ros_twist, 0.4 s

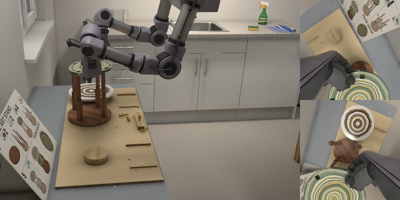R 420 -110 1116, 28 82 -50, -16 -47 -87, 8, tips 15 37 123, 22 60 125, 5 59 125, -12 43 56, -28 40 50. L 462 64 1115, 9 -86 -50, 5 -49 87, 8, tips 15 -36 123, 22 -60 125, 5 -59 125, -12 -42 56, -28 -39 51. Base. Camera 449 1561 1629, -16 -90 -39, -99 17 3

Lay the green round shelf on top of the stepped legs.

right_twist: {linear: {x: 0.000, y: 0.000, z: 0.000}, angular: {x: 0.00, y: 0.00, z: 0.00}}
right_gripper: {position: 0.000}
right_thumb: {thumb_x: 0.000, thumb_y: 0.000, thumb_z: 0.000}
right_index: {index_x: 0.000, index_y: 0.000, index_z: 0.000}
right_middle: {middle_x: 0.000, middle_y: 0.000, middle_z: 0.000}
right_ring: {ring_x: 0.000, ring_y: 0.000, ring_z: 0.000}
right_little: {little_x: 0.000, little_y: 0.000, little_z: 0.000}
left_twist: {linear: {x: 0.000, y: 0.000, z: 0.000}, angular: {x: 0.00, y: 0.00, z: 0.00}}
left_gripper: {position: 0.000}
left_thumb: {thumb_x: 0.000, thumb_y: 0.000, thumb_z: 0.000}
left_index: {index_x: 0.000, index_y: 0.000, index_z: 0.000}
left_middle: {middle_x: 0.000, middle_y: 0.000, middle_z: 0.000}
left_ring: {ring_x: 0.000, ring_y: 0.000, ring_z: 0.000}
left_little: {little_x: 0.000, little_y: 0.000, little_z: 0.000}
cmd_vel: {linear: {x: 0.021, y: -0.225}, angular: {z: 0.105}}
